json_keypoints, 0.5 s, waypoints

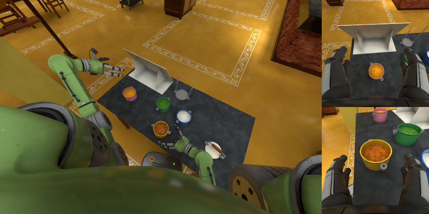R 282 -2 884, 47 73 -50, 84 -54 0, 126, tips 18 -74 147, 18 74 147, -18 74 147, -18 -74 147. L 570 408 1135, 71 -41 -57, -50 -86 0, 126, tips 18 74 147, 18 -74 147, -18 -74 147, -18 74 147. Base. Camera 94 15 1602, 47 9 -88, 19 -98 0
{"right": {"points": [226.1, -89.7, 944.8, 220.6, 37.0, 884.5, 343.5, -41.9, 884.4], "thumb": [18.4, -73.9, 146.6], "index": [18.4, 73.7, 146.7], "middle": [-18.4, 73.7, 146.7], "ring": [-18.4, -73.7, 146.7]}, "left": {"points": [485.1, 457.4, 1204.1, 533.2, 344.7, 1135.6, 606.7, 470.9, 1135.1], "thumb": [18.4, 74.0, 146.6], "index": [18.4, -74.0, 146.6], "middle": [-18.4, -74.0, 146.6], "ring": [-18.4, 74.0, 146.6]}, "base": [0.0, 0.0, 0.000]}

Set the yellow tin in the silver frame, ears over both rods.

{"right": {"points": [259.5, -39.1, 901.1, 254.7, 87.6, 840.7, 377.5, 8.5, 841.6], "thumb": [18.4, -73.8, 146.7], "index": [18.4, 73.6, 146.7], "middle": [-18.4, 73.6, 146.7], "ring": [-18.4, -73.6, 146.7]}, "left": {"points": [486.2, 456.6, 1204.0, 534.2, 343.9, 1135.3, 607.7, 470.2, 1134.9], "index": [18.4, -74.1, 146.5], "middle": [-18.4, -74.1, 146.5], "ring": [-18.4, 74.1, 146.5]}, "base": [0.0, 0.1, 0.000]}
